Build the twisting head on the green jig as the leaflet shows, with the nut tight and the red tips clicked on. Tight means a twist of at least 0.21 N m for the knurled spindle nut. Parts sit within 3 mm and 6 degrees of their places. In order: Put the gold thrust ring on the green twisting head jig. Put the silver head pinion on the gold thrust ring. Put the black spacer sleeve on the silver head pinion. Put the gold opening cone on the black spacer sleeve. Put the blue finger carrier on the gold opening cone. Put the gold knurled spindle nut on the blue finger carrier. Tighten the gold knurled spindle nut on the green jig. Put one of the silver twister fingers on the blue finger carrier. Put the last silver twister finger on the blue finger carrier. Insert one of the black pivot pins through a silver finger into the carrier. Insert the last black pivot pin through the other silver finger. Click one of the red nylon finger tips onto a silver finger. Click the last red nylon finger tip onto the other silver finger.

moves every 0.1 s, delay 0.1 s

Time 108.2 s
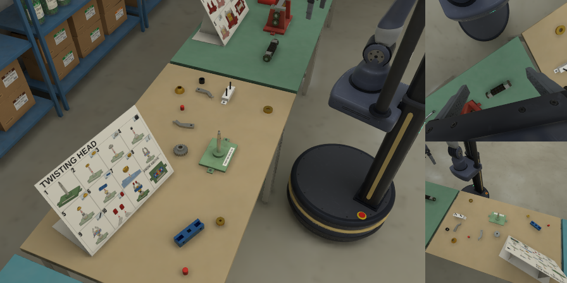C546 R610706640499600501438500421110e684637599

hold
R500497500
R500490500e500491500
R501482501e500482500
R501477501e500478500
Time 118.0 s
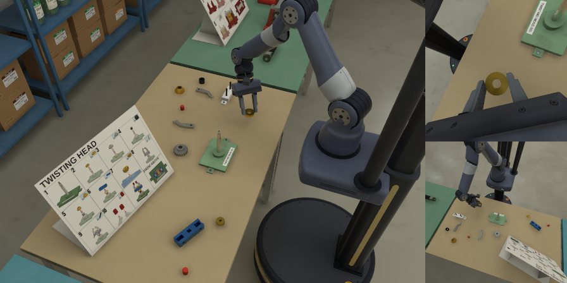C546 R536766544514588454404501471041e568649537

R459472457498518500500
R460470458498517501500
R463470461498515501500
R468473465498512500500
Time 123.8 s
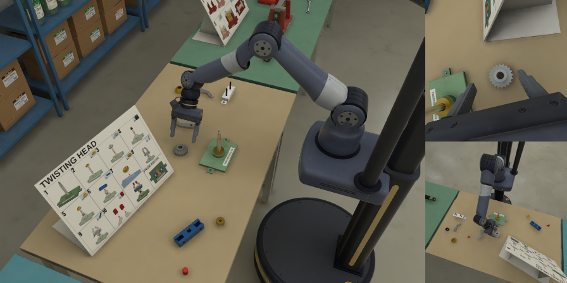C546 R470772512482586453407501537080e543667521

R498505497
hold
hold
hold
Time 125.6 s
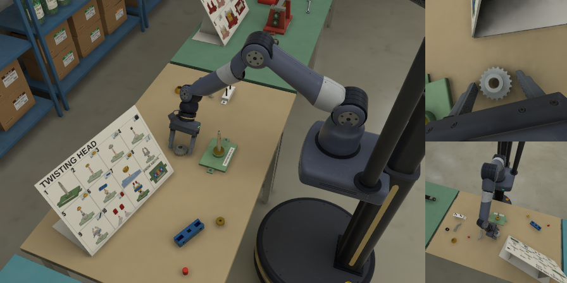C546 R468785510479586453408499540071e538675521

R502499500499500500460
R502499500500500500460
R501500500500500500490
R501498500500500500490
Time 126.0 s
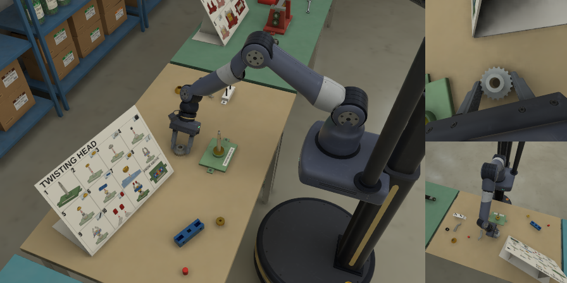C546 R468785510479586453408499540056e538675521

R501493500500500500490
R501486500
R503474501
R509464502
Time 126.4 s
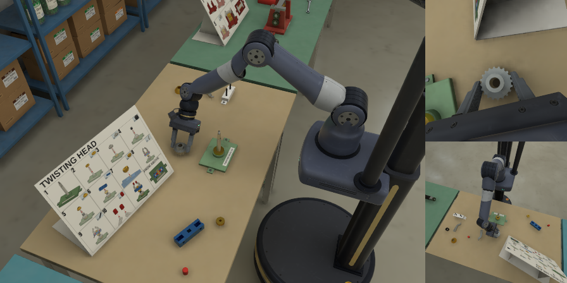C546 R469781510480586453408500540056e539673521

R523455505
R537452507499499500500
R546454507
R550459506500498499500
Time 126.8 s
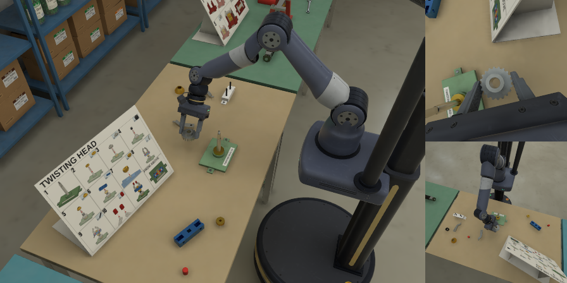C546 R480763512479586453408499539056e549658520

R553459505
R553462503
R546473502500499500500
R537485500
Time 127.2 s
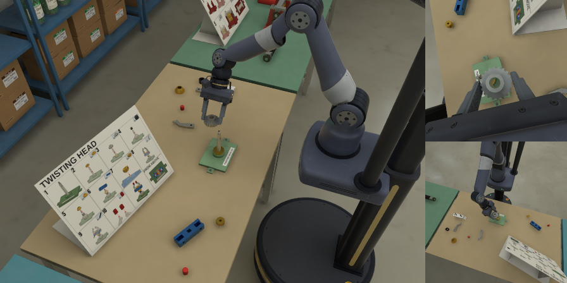C546 R502747514480586453407499538056e568641518

R524500500
R511511500
R503510501
hold
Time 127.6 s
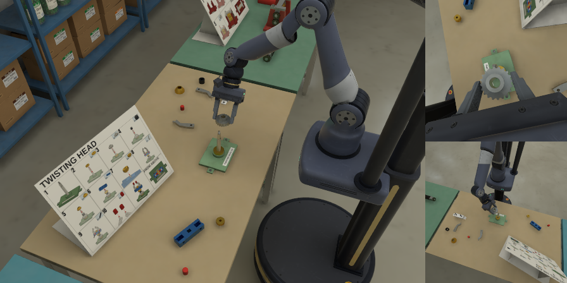C546 R510748514481586453407500537056e575637517

hold
R501499500
R500499498
R497499489499499500500
R493500481
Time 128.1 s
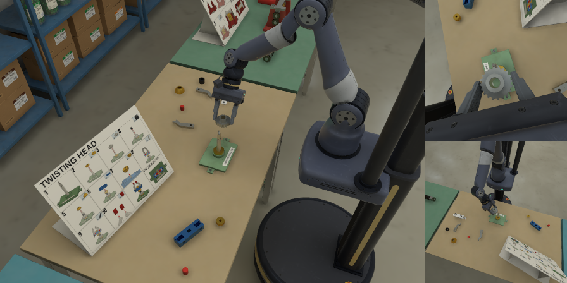C546 R510748513481586453407500537056e574637517

R492500479500500500500
R494500484
R498504491
R500509498
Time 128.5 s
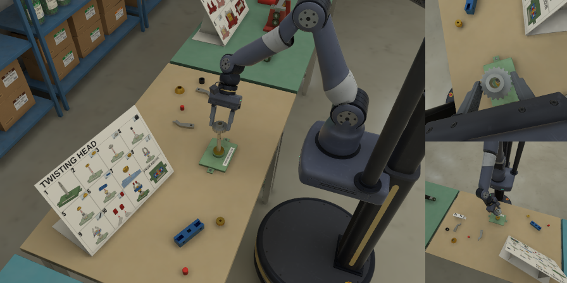C546 R507749505481586452407500537056e572637514

R501513500
R501517501
R501521501
R501524501
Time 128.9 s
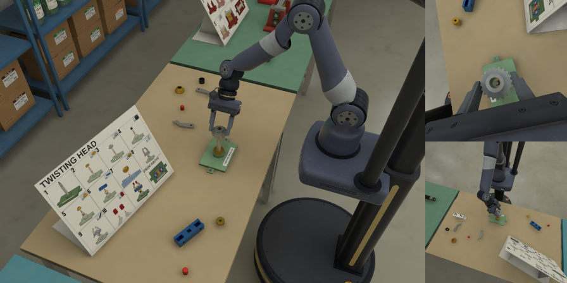C546 R506755505481586452407500537056e568640515

R501530500
R502536500
R502531500
R501522500
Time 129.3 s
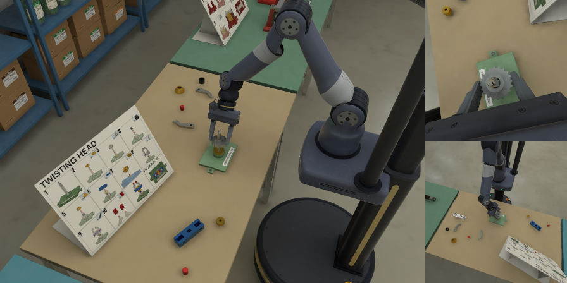C546 R506769505481586452407500537056e560647518

R501513500
R502509500
R502504501
hold
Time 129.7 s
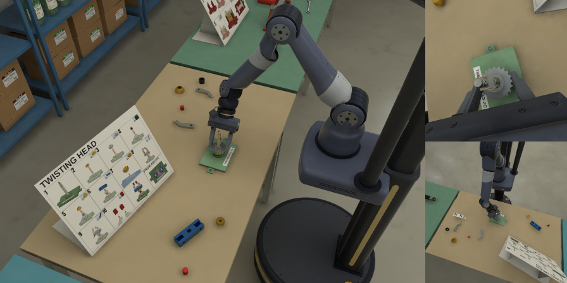C546 R506776505481586452407500537056e555652520

hold
R501499500500500500512
hold
hold
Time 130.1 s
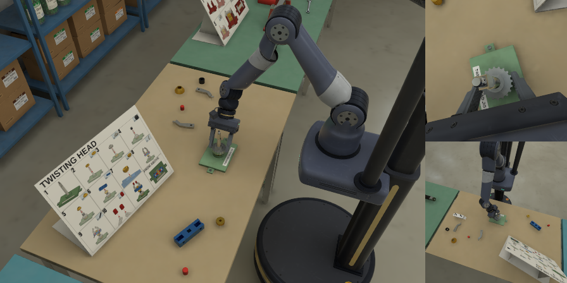C546 R506777505481586452407500537062e555652520

hold
R502495502
R504488507
R504482514501501500500
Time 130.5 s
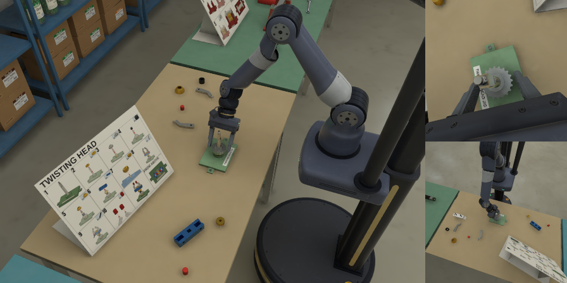C546 R507775505481586452407500537068e555652520

R504479522501504499500
R500483535501508498500
R494493550502513496500
R490502558503516496500
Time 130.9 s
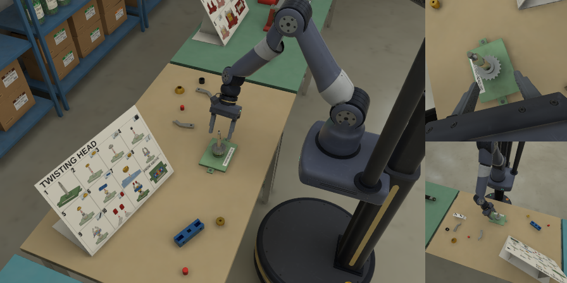C546 R507768518479587455411501545068e562647523

R488505561504518496500
R487506563504521496500
R487506561504522497500
R488506562504524498500
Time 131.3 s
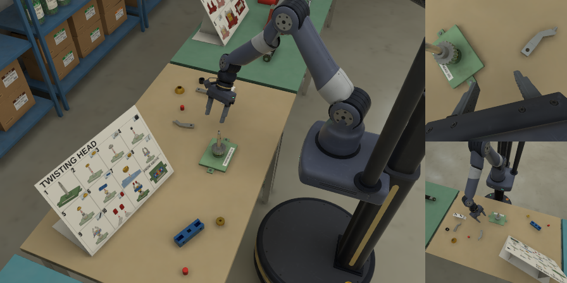C546 R501770545473590467427504569068e562652533

R488505562504525499500
R487503562503524500500
R487502563502525500500
R487502563502525501500
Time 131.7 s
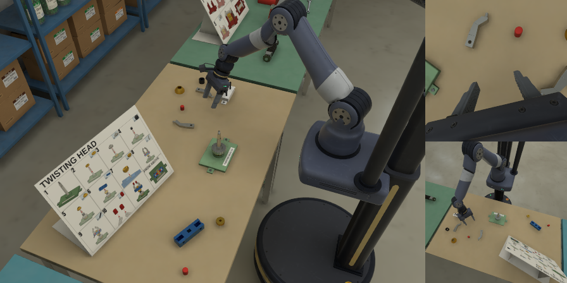C546 R496772572465592482457502590068e562658543

R487500562502524503500
R488499563501523503500
R488498563501521504500
R488500561501519504500
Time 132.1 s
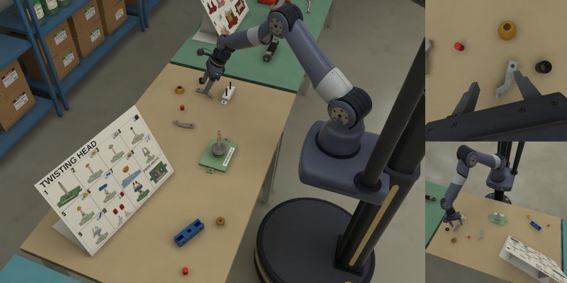C546 R490772600458591496491500600068e562667552

R489502555500516504500
R492506543500512503500
R495510526501508503500
R497510510501504502500
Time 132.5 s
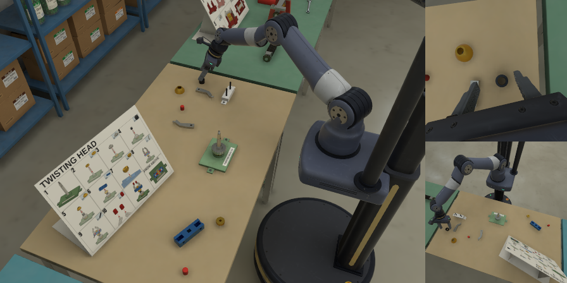C546 R486774621454589505512500599068e561680561

hold
hold
R501499499500500500500
hold
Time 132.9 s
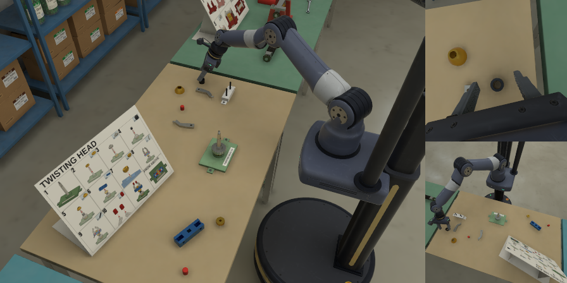C546 R486776623454588507514500599068e561684563

hold
hold
hold
R500499498
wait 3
R503508498500500500483
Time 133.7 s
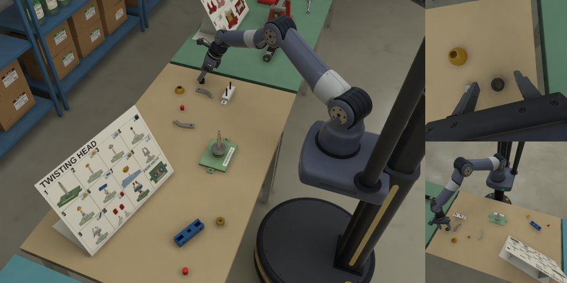C546 R485776622454588507514500599068e561684562

R505517497
R504519497
R502515499
R501508499
